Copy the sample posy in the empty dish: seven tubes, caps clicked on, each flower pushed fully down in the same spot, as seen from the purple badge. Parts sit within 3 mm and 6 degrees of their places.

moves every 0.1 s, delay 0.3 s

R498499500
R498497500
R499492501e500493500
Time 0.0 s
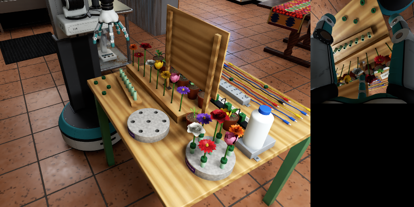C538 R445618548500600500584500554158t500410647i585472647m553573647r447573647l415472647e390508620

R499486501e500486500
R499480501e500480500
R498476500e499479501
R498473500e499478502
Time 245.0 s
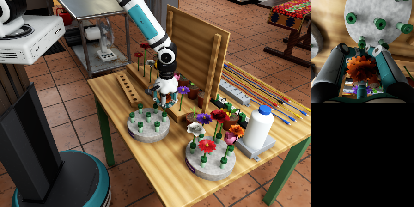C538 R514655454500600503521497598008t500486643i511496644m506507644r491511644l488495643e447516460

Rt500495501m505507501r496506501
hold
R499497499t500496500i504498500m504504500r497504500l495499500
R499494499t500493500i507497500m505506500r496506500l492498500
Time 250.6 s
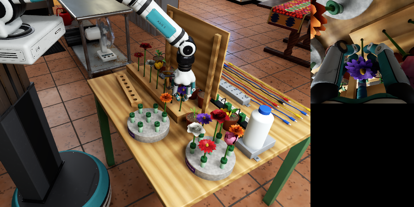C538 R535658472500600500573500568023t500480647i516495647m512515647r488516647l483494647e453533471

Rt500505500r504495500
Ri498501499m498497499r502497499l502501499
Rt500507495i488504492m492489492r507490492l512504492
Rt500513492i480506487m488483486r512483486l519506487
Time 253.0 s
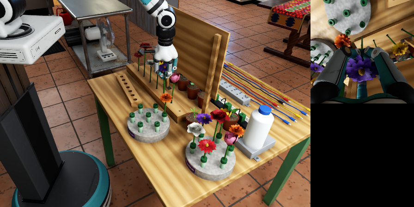C538 R511627470501600501574499567000t500491644i508497645m504506645r495506644l492497645e436498469

R462491496500501501500
R474501498
R486505499
R494503499
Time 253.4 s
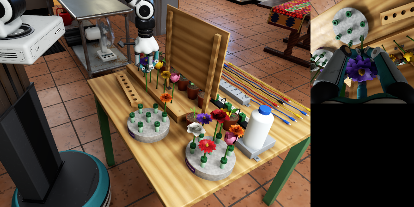C538 R490619469501600500575499566000t500491644i507497645m504506645r495506644l492496645e420482469

hold
hold
R499499499
R498505499
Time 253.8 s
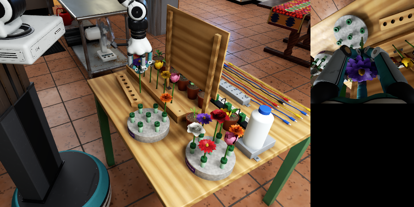C538 R487621469500600500575500566000t500491644i507497645m504506645r495506644l492496645e419482469

R497516499i479505485m491485488l521505485
R496525499
R495529499
R495526499
R497520499501500499500
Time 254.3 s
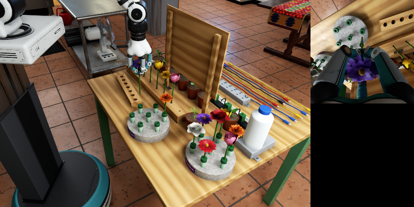C538 R486624469500600500575500566000t500491644i507497645m504506645r495506644l492496645e421483469

R500514499r508490492l521505484
R502511499
R502510499
R502510499
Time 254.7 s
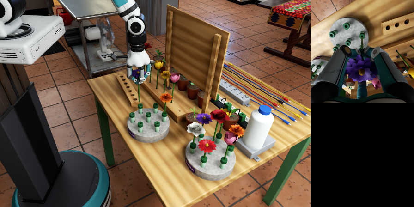C538 R485636469500600501575499566000t500491644i507496645m504506645r495506644l493496645e428489469

R501512499
R498514499
R497512499t500509495i478505484l522505484
hold
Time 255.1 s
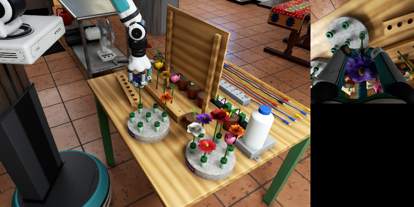C538 R486640469500600501575499566000t500491644i507496645m504506645r495506644l493496645e430492469

hold
Rr508491493
hold
R499504499t500508495i479505485m491486489r507492494l521504485
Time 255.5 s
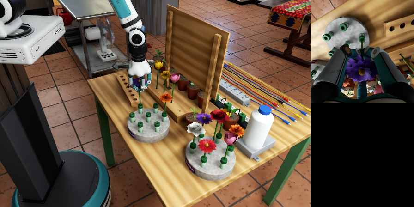C538 R486645469500600501575499566000t500491645i507496645m504506645r495506644l493496645e433495469

R499512499
R499519500i480505485m492487489
R499522500m492487490r506493495
R499521499
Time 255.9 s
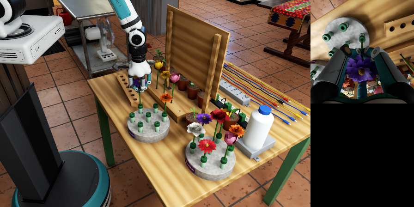C538 R486647469500600501575499566000t500490645i507496645m505506645r495506644l493496645e435496469

R499519499
R499513499
hold
hold
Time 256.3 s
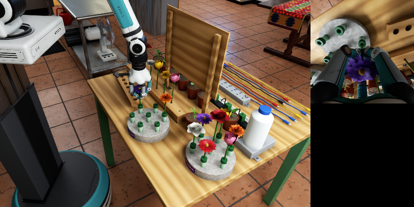C538 R486656469500600501575499566000t500490645i507496645m505506645r495506645l493496645e439501469

hold
Rt500505496i484503489m494490492r504495496l516503489
Rt500502499i494501497m498497498r502498499l506501497
Rt500499500i501500500m500501500r500501500l499500500
Rm500501500
Rm501501500r499501500
Rt500499500i500500499l500500499
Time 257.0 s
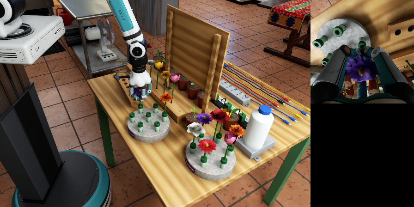C538 R486658469501600501575499566001t500490645i508496645m505506645r495506645l492496645e440504469

Rt500497500i502499500m502502500r498502500l498499500
Rt500491500i509497500m507508500r494508500l491498500
Rt500488501i515496501m508511501r492511501l485496501
Rt500487501i515496501m509512501r491512501l485497501
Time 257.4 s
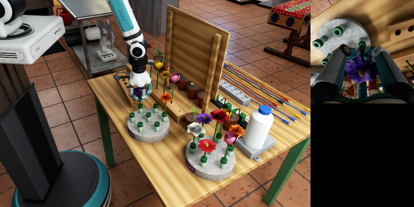C538 R486658469500600501575499566005t500488645i510496645m506508645r494508645l490496645e440504469

Rt500487501i513497501m508512501r492511501l487497501
Rt500490501i510497501m507510501r493510501l490497501
Rm504506501
Rr498504501
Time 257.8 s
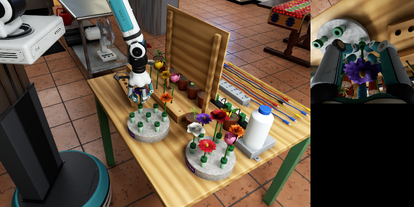C538 R486658469500600501575499566032t500475646i523492646m514518646r486518646l477492646e440504469

Rt500499500i502499500m501502500r499502500l498499500
R499497499t500496500i505499500m503505500r497504500l495498500
R499494499t500492500i508498500m505507500r495507500l492498500
R499493499t500490500i510497500m506509500r494509500l490497500
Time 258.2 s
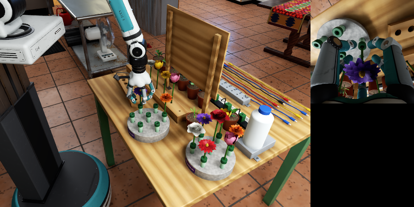C538 R486658469500600501575499566049t500467646i531490647m519526647r481526647l469490646e440504469

R499492499t500489500i511496500m506509500r493509500l489497500
R499492499m505507500l492497500
R499493499r497504500
R499493499
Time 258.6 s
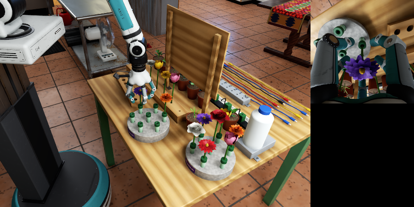C538 R486656469500600501575499566070t500456646i541487647m525535647r475535647l459487646e439502469

R499492499
R499492499499500500500
R499493499
R499493500
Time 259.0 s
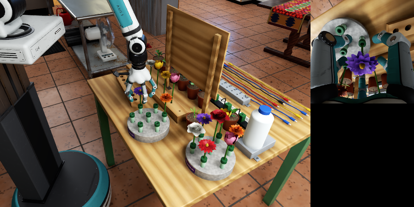C538 R486653469500600501575499566079t500452646i546485647m528539647r472538647l455485646e438501469

R499490500
R499483499
R499475499t500501500i498501500m499498500r501499500l501501500
R499469499t500505500i495502500m497496500r503496500l505502500
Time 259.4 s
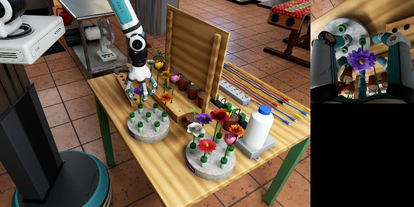C538 R486650469500600500575500566080t500452646i546485647m528539647r472539647l454485646e436499469

R500466503t500508500i492503500m495493500r505493500l508503500
R505469515t500511500i490503500m493491500r507491500l510503500
R512474529500501501500t500503499i495501499m497496499r503496499l504501499
R517481540500502501500t500512496i483505494m489486494r510486494l517505494
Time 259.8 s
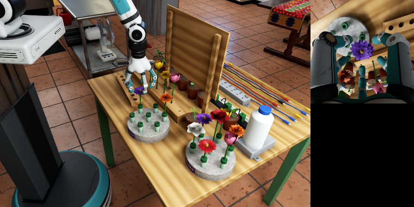C538 R486638470501600500575500566071t500457646i542487647m526535647r474535647l458487646e429490469

R520485546t500502500i498501500m499499500r501499500l501500500
R519488548501501500500i499501500m499499500r501499500l501500500
R519490549501502499500t500508498i489504496m493490496r507490496l511504497
R519492549t500499501i502499501m501502501r499501501l498500501
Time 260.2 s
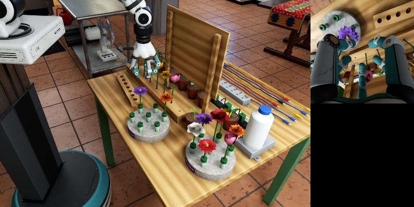C538 R493629485500600499576501565046t500467644i529490644m518525644r482525644l471490644e427489477

R520494549501501500500t500502500i498500500m499498500r501499500l502501500
R519497547501502500500t500495502i508497503m505507503r495507503l493498503
R518501543r497504502
R513506532i504499502
